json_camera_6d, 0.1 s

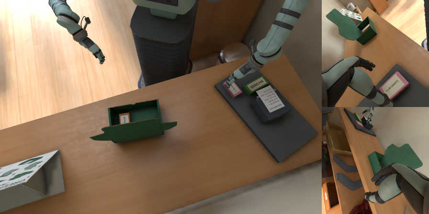R -291 -229 979, 6 46 88, 73 59 -35, 29, tips 13 18 105, 18 60 105, 3 60 105. L 345 -127 949, 14 28 95, 84 -53 3, 81, tips 13 11 103, 17 -89 104, 3 -89 106. Base. Camera 983, -3 -34 -94
{"right": {"position": [-0.291, -0.229, 0.979], "rotation": [0.684, -0.663, 0.304, 0.727, 0.588, -0.353], "gripper": 0.029, "thumb": [0.013, 0.018, 0.105], "index": [0.018, 0.060, 0.105], "middle": [0.003, 0.060, 0.105]}, "left": {"position": [0.345, -0.127, 0.949], "rotation": [-0.516, -0.797, 0.315, 0.844, -0.535, 0.030], "gripper": 0.081, "thumb": [0.013, 0.011, 0.103], "index": [0.017, -0.089, 0.104], "middle": [0.003, -0.089, 0.106]}, "base": [0.000, 0.000, 0.000]}

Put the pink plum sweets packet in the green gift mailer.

{"right": {"position": [-0.291, -0.228, 0.979], "rotation": [0.684, -0.663, 0.304, 0.727, 0.589, -0.352], "gripper": 0.029, "thumb": [0.013, 0.018, 0.105], "index": [0.018, 0.060, 0.105], "middle": [0.003, 0.060, 0.106]}, "left": {"position": [0.349, -0.124, 0.955], "rotation": [-0.520, -0.795, 0.313, 0.841, -0.541, 0.021], "gripper": 0.081, "thumb": [0.012, 0.011, 0.104], "index": [0.017, -0.089, 0.104], "middle": [0.003, -0.089, 0.105]}, "base": [0.000, 0.000, 0.000]}
